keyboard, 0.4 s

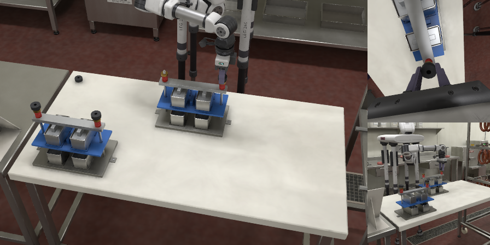R 138 1109 1402, 0 100 0, 23 0 97, 33. Base. Camera 2140, -1 69 72, 100 1 0

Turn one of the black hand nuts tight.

> f1 q1 z15
